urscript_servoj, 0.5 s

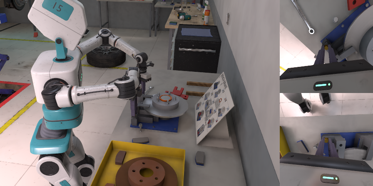R joints 97 8 -102 90 -83 79 -70, 427 21 84, 0 0 -100, 49 87 0, 16. L joints 110 41 -122 92 -75 72 83, 502 245 83, 0 0 -100, 63 -78 0, 16. Torso joints 355. Base. Camera 281 -1277 909, 12 88 -47, 99 -14 0
servoj([1.6998, 0.1427, -1.7776, 1.5722, -1.4452, 1.3860, -1.2291]) # right
rq_move(224) # right
servoj([1.9114, 0.7150, -2.1226, 1.6056, -1.3159, 1.2497, 1.4534]) # left
rq_move(224) # left
set_torso([0.355])
set_base([0.000, 0.000, 0.0000])

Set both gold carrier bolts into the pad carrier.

servoj([1.7242, 0.1346, -1.8171, 1.5678, -1.4140, 1.3521, -0.1468]) # right
rq_move(255) # right
servoj([1.8579, 0.7376, -2.0481, 1.6071, -1.3637, 1.2862, 0.3192]) # left
rq_move(255) # left
set_torso([0.356])
set_base([0.000, 0.000, -0.0003])
